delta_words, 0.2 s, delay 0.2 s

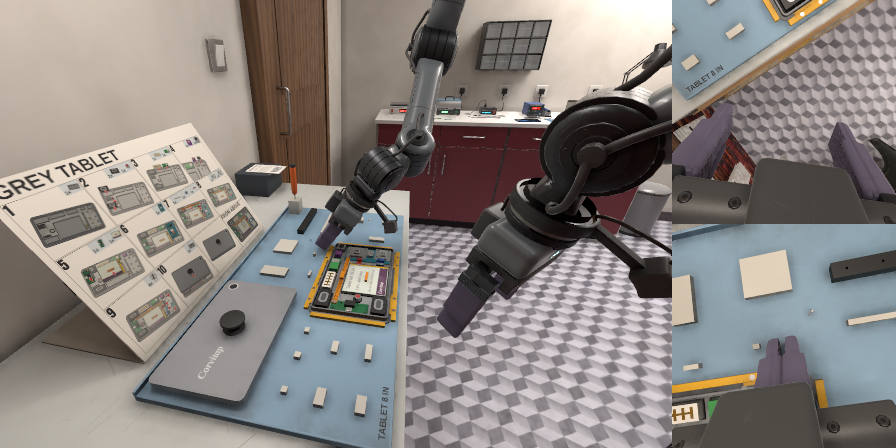R -31 361 602, -56 82 12, 21 0 98, 4. L 167 257 285, -16 96 23, 82 0 58, 94. Base. Camera 395, -1 47 88, 100 1 0

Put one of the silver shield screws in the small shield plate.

R right 3 up 5 tipaway 0 open 2 L right 0 B500500500
